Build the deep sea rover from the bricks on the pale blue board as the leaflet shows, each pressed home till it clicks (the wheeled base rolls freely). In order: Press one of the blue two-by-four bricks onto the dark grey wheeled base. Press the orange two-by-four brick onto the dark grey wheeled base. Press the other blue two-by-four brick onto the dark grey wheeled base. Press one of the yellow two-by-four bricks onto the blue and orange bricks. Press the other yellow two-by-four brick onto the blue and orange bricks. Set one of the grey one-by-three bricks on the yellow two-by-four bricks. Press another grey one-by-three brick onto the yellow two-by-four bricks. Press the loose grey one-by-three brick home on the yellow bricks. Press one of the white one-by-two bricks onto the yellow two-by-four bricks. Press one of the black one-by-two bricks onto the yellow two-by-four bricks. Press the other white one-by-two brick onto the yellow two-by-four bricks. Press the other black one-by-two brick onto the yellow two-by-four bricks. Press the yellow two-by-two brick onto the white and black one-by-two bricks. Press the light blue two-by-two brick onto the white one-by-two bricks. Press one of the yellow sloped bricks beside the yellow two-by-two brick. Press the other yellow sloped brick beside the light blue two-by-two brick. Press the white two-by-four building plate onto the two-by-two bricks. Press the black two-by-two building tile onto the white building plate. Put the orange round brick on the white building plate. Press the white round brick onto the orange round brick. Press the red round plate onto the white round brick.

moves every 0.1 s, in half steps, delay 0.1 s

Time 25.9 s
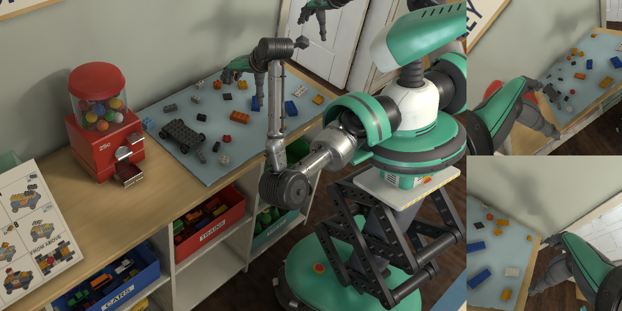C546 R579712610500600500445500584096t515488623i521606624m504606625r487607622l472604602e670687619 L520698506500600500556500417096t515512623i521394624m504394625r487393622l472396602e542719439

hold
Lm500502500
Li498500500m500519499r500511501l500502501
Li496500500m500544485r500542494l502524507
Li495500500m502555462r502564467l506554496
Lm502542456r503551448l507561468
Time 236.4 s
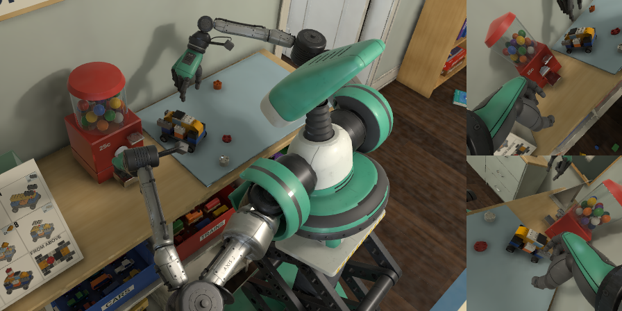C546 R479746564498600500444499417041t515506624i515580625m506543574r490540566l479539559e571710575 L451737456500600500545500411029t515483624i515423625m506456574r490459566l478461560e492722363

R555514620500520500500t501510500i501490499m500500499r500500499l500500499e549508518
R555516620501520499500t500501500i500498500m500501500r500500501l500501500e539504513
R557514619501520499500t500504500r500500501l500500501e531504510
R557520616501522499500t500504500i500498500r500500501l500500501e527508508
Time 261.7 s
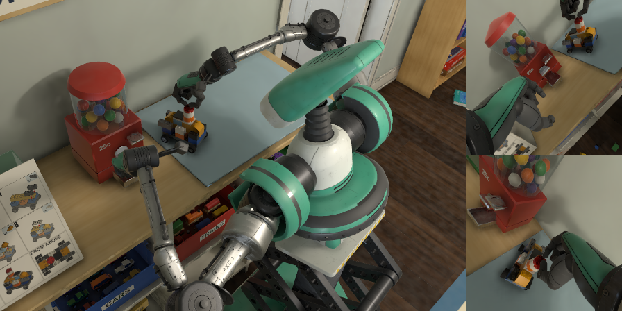C546 R478742539498600499409499541000t517536607i519556608m506543574r490540566l479539560e576691572 L451737456500600500545500411029t515483624i515423625m506456574r490459566l478461560e492723363

R507512499t500499500i500500501m499500500r499500500l501500500
R503510500t500502499i500499500m500500499r500500499l500500499
R500516500t500498502i499505502m500500502r500500502l500500502
R500516500i499504502r500500501
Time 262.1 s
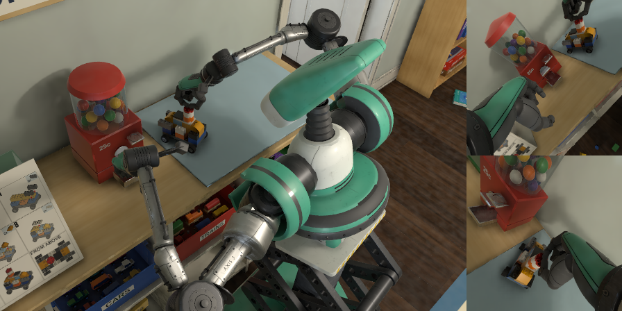C546 R479744539498600499409498541000t518539605i519552606m506543573r490540565l479539559e577690572 L451737456500600500545500411029t515483624i515423625m506456574r490459566l478461560e492722363

R501520499i499505503
R501524499t500497503i499505504
Ri499506504
Rt500496504
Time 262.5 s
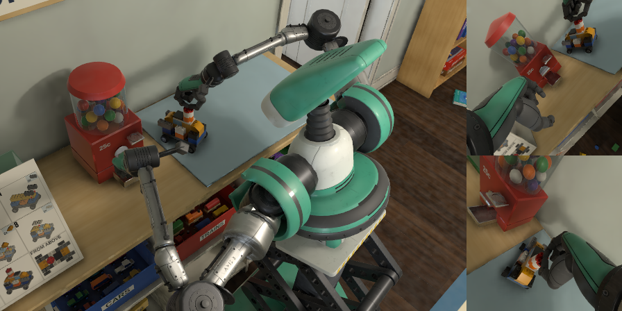C546 R479744539497600499409497541000t518540604i519554605m506543574r490540566l479539560e577691572 L452737456500600500545500411029t515483624i515423625m506456574r490459566l478461560e492722363

Rt500495505i498506505
Rt500495504i499505504
Rt500499502i499501502m500500499r500500499l500500499
R501522499t501501501i500498501m500500497r500500497l501500497
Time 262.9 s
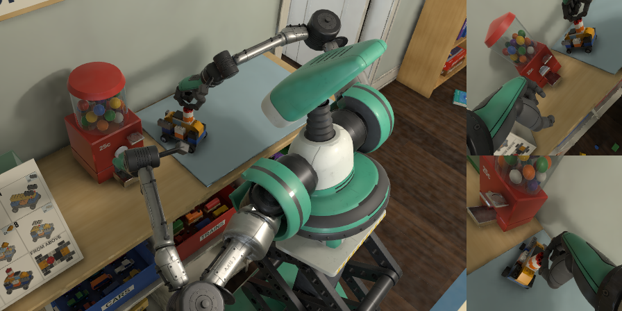C546 R479744539496600499409497541000t517541604i519554605m506543574r490540566l479539560e577691572 L452737456500600500545500411029t515483624i515423625m506456574r490459566l478461560e492722363

R501514499
R501506499m500500497r500500497l501501497
R500498500t500501500m500500497r500500497l501500497
R500490500t500501500m500500497
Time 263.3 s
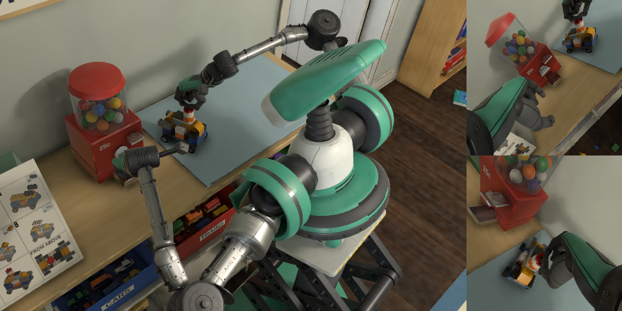C546 R479744539497600499409498541000t518541604i519553606m507544571r490540563l479540556e577691572 L451737456500600500545500411029t515483624i515423625m506456574r490459566l478461560e492722363

R501478499t500500501i500500501m500500497r500500497l500500498
R504466499t500495502i499505502m500501503r500501504l500501504
R518462499t500489503i499511501e519480497
R534464499t500486502i498515501l500500503
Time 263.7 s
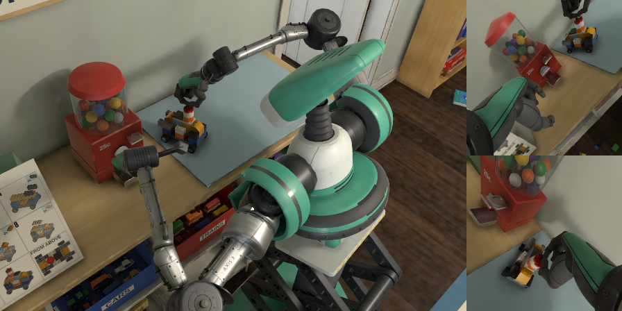C546 R479740538498600499409498541000t518538606i519556608m507544570r490540563l479540556e578689572 L451737456500600500545500411029t515483624i515423625m506456574r490459566l478461560e492722363

R551466497t499483500i498517500m500500502r500500502l500500502
R565470497t498483502i497517502m500499502r500499501l500499501
R580476495t497486507i498514507
R588482496t497489507
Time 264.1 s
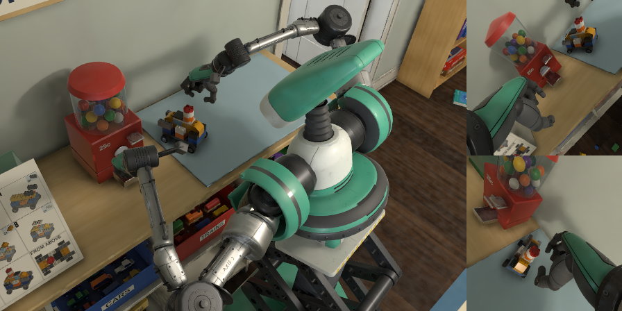C546 R489734538497600499409498541023t517521607i516574608m507544573r490541566l479540559e586687573 L451737456500600500545500411029t515483624i515423625m506456574r490459566l478461560e492722363

R585486496t498494505i499505506
R577488495t500496502i500502502e568504506
R565492497t500498501e559504503
R554498497t501499501
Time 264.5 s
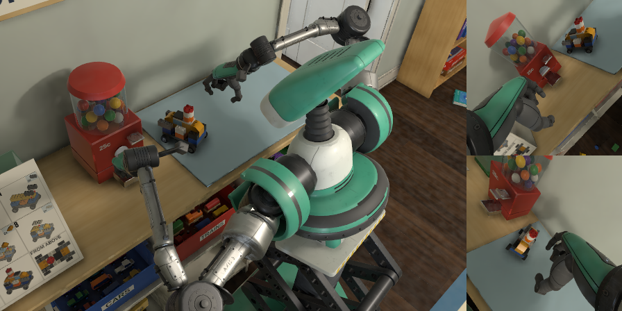C546 R507730537497600499409498541039t514510615i515584616m507544574r490540566l479539559e604688576 L451737456500600500545500411029t515483624i515423625m506456574r490459566l478461560e492722363

R538506498
R523510498 L500500500
R510508499
R503504500499500499500
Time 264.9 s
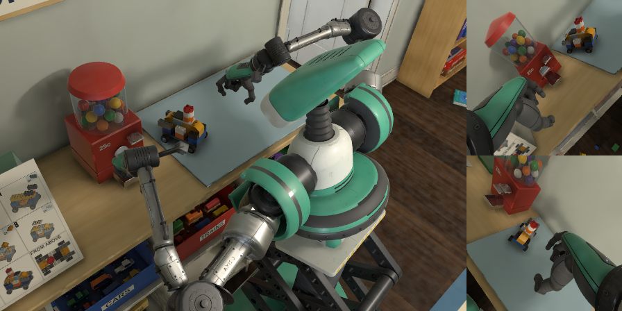C546 R514731537498600499409498541040t515509616i515584616m507544574r490540566l479539559e608690576 L451737456500600500545500411029t515483624i515423625m506456574r490459566l478461560e492722363

hold
hold
hold
hold
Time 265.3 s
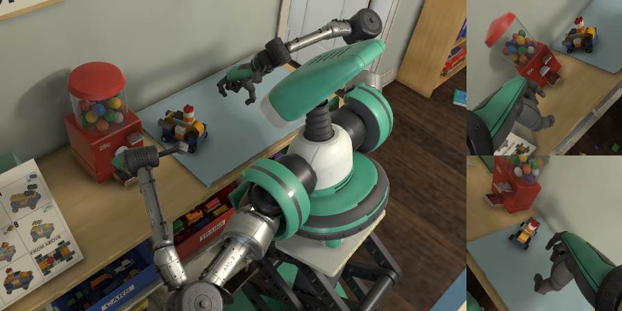C546 R514732537498600499409499541040t515509616i515584616m507544574r490540566l479539559e608690577 L451737456500600500545500411029t515483624i515423625m506456574r490459566l478461560e492722363

hold
hold
hold
hold
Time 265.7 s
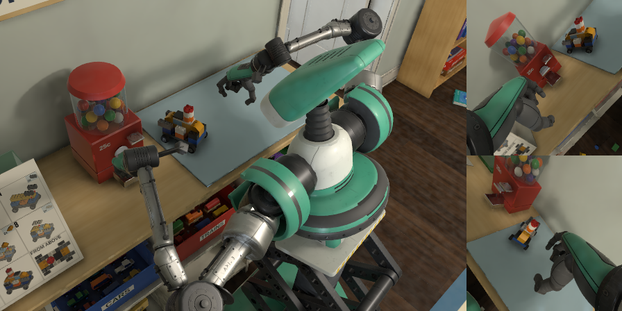C546 R514732537498600499409499541040t515509616i515584616m507544574r490540566l479539559e608690577 L451737456500600500545500411029t515483624i515423625m506456574r490459566l478461560e492722363

hold
hold
hold
hold
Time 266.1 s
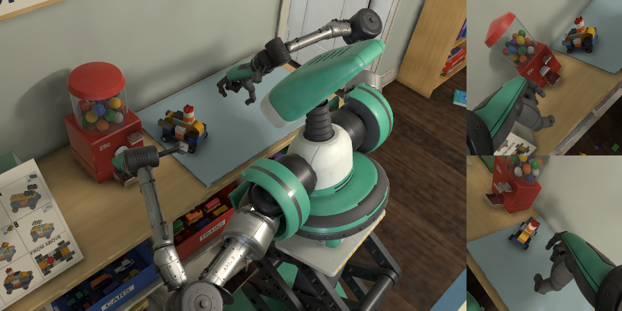C546 R514732537498600499409499541040t515509616i515584616m507544574r490540566l479539559e608690577 L451737456500600500545500411029t515483624i515423625m506456574r490459566l478461560e492722363

done
